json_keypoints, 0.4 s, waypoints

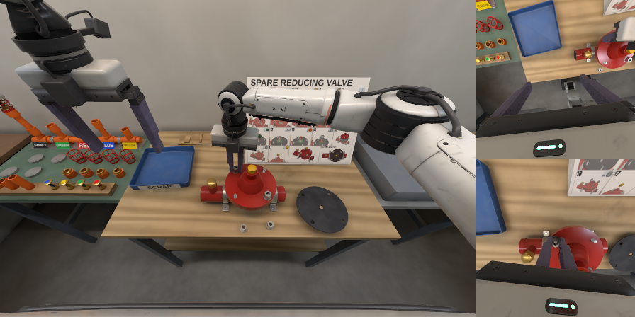R 499 9 126, 0 0 -100, -16 -99 0, 18. L 409 250 319, 0 0 -100, -1 -100 0, 128. Base. Head 0 48. Camera 149 0 565, 67 0 -74, 0 -100 0
{"right": {"points": [498.7, 8.9, 246.3, 501.9, 27.5, 126.2, 496.0, -10.1, 126.3]}, "left": {"points": [409.0, 249.4, 438.6, 408.6, 175.6, 318.5, 409.8, 323.6, 318.7]}, "base": [0.0, 0.0, 0.000], "head": [0.001, 0.837]}

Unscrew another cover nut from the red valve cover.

{"right": {"points": [496.6, 8.9, 246.3, 489.9, 16.1, 126.3, 503.9, 1.7, 126.3]}, "left": {"points": [408.7, 249.5, 438.8, 408.3, 175.7, 318.7, 409.5, 323.7, 319.0]}}
